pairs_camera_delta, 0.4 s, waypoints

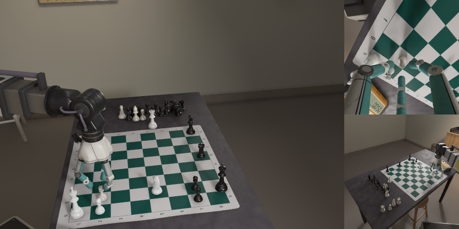R -211 196 1025, 2 90 44, 95 -16 26, 37, tips 0 -27 147, 23 13 147, -23 13 147. Camera 690, -2 -90 -45

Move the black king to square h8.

position x=-1 y=-51 z=-26 grip=+1 thumb thumb_x=+0 thumb_y=+0 thumb_z=+0 index index_x=+0 index_y=+0 index_z=+0 middle middle_x=+0 middle_y=+0 middle_z=+0
